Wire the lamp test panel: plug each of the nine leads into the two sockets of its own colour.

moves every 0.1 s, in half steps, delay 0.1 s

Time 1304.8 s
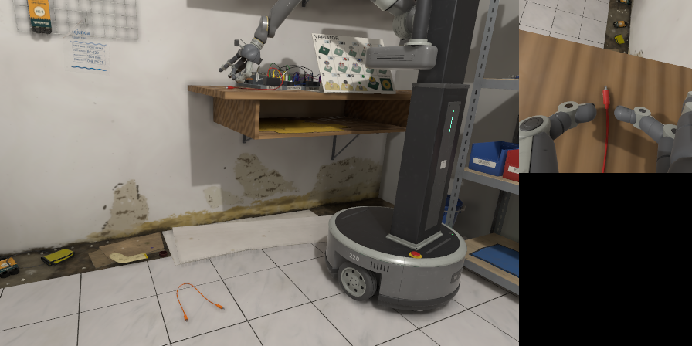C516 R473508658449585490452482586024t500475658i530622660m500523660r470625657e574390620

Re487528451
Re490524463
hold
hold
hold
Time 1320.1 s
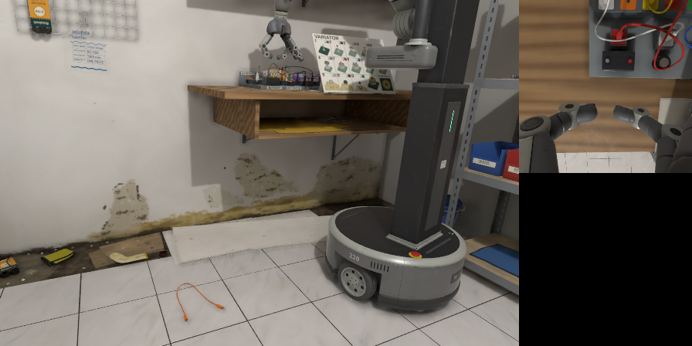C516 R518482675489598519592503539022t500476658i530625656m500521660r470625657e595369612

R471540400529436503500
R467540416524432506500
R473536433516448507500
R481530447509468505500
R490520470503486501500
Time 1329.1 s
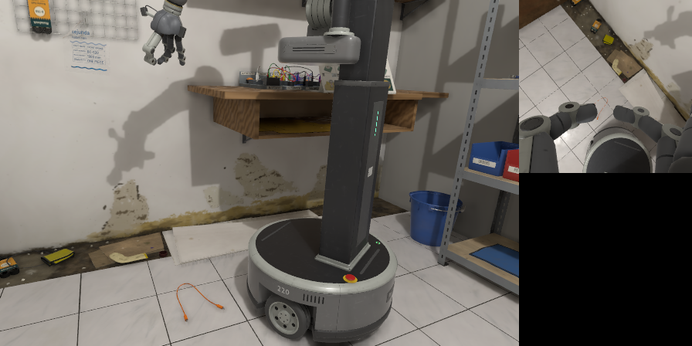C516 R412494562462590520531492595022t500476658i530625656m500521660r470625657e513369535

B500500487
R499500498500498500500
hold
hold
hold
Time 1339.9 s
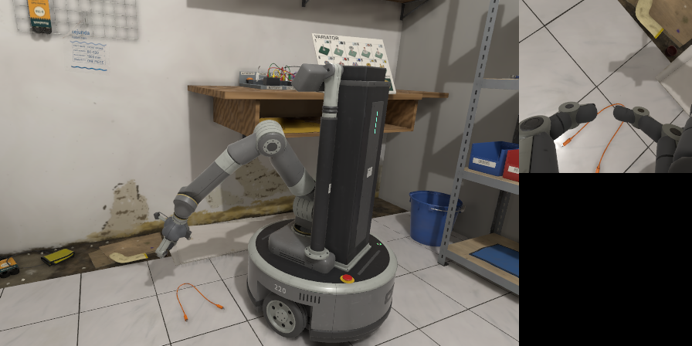C516 R412682567464591520528490595022t500476658i530625656m500521660r470625657e509553540

R522568539505458470500e442522549
R522574543502452467500e435528558
R522576545500450468500e434532567
R524578544496448469500
R524578544493448473500
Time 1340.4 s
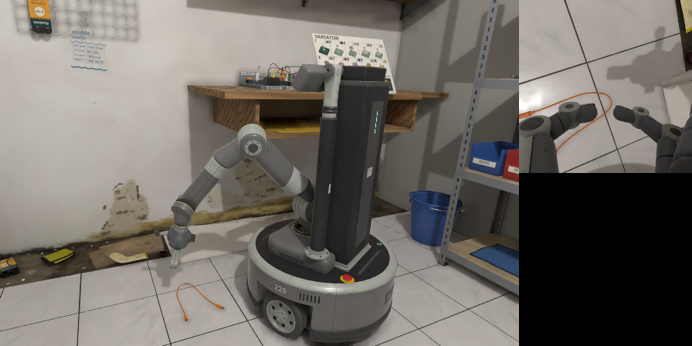C516 R418699577482598513488485598022t500476658i530625656m500521660r470625657e495559551

R521576541491452478500
R516568530491466484500
R510552520494480491500
R506526509497492497500
hold
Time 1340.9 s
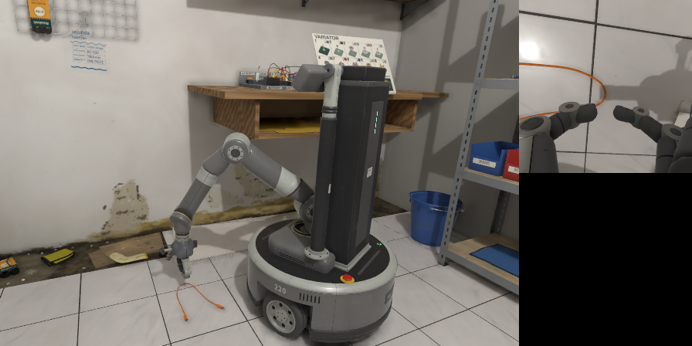C516 R423719586498600503451496587022t500476658i530625656m500521660r470625657e481570569

hold
hold
R498522501
R499546503
R501556502
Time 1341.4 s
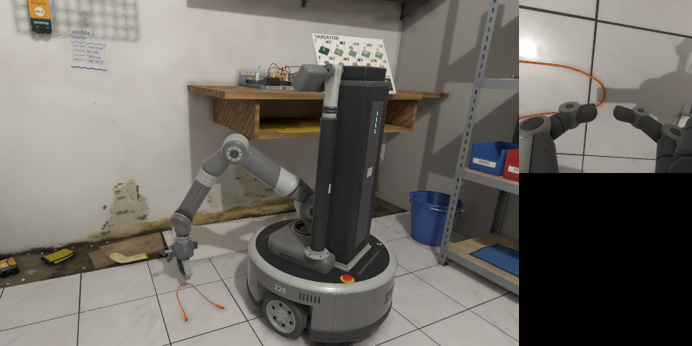C516 R423723586498600503450497587022t500476658i530625656m500521660r470625657e478574571

R498550501
R498536501
R500518500
R500506500
hold
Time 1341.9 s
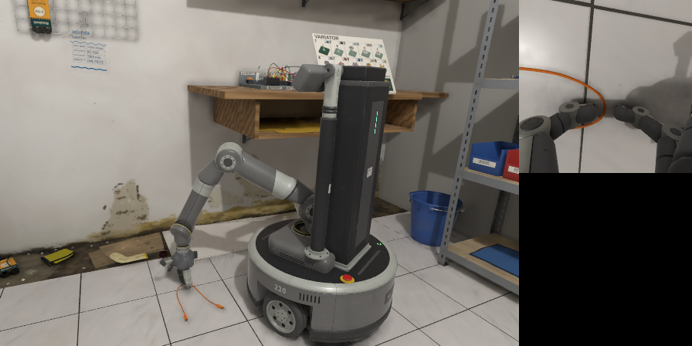C516 R423732586498600503450497587021t500477657i530625656m500521660r470625657e475579572

hold
Rt500504501m500495500
hold
Rm500495500
Rt500504501m500495500
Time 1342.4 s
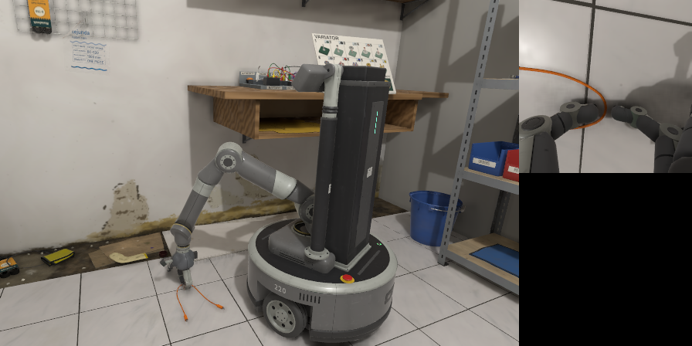C516 R423732586498600502450497587016t500478657i530625656m500517660r470625657e475579572

Rm500495500
Rt500504500m500495500
R500506504t500504500m500495500
Rt500504500m500495500
Rt500504501m500495500
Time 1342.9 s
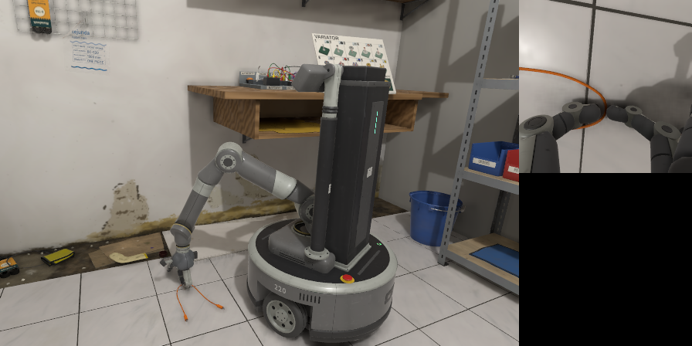C516 R423732586498600502450497587006t500481657i530625656m500510660r470625657e475579572

Rt500504501m500495500
Rt500505500m500495500
Rt500505500m500495500
Rt500505500
Rt500505500
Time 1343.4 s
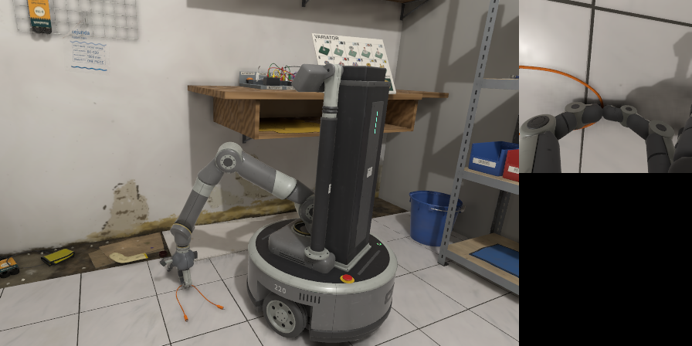C516 R423732586498600502450497587000t500484658i530625656m500505660r470625657e475579572

R501506502t500505500
R501506502t500501500m500499499
Rt500502499i500498502m500495498r500498502
Rt500504498i500493506m500492496r500493506
Rt500505498i500493506m500491495
Ri500493506r500493506
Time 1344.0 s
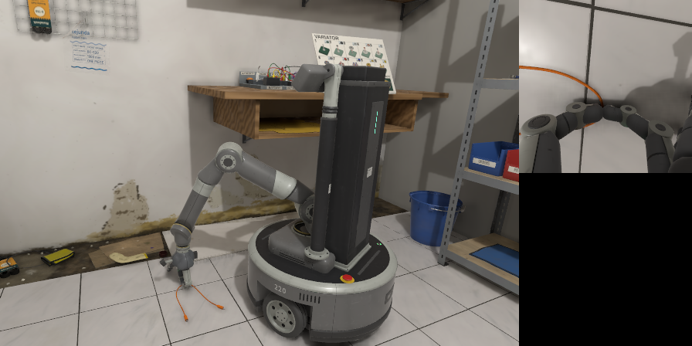C516 R423732586498600503450497587000t500485658i530622660m500504661r470621660e475579572

R501502502i500492506r500492506
R501496502i500492506r500492506
R501490502i500492506r500492506
R502482499t500505497i500492505r500492505
R499476498i500492505m500491494r500492505
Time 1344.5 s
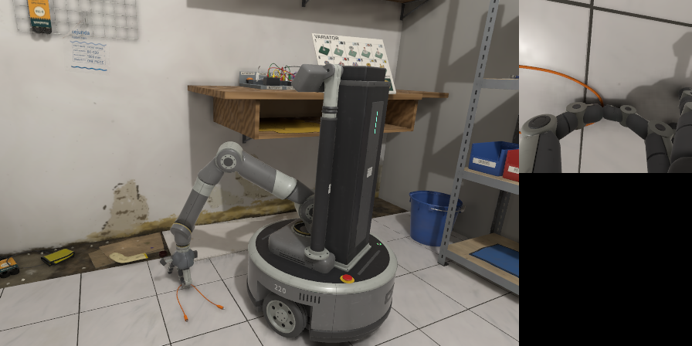C516 R423731587498600503450497587000t500485658i530611668m500504661r470611668e476578571

R499472498
R500476500i500494503r500494503
Ri500495503r500495503
Ri500495502r500495502
Ri500495502r500496502
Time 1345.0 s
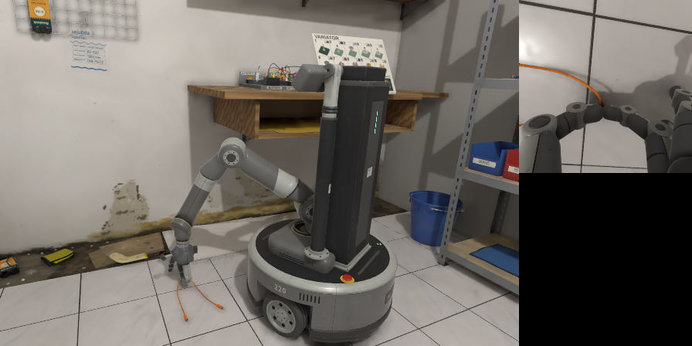C516 R423726586498600503450497587000t500485658i530601674m500504661r470601674e478574571

Ri500497501
R501492497t500507496i500496501m500488492r500497501
R503480490501500502500i500497501m500487492r500497501
R506464483499498503500t500508496r500497501
R508450477499496503500
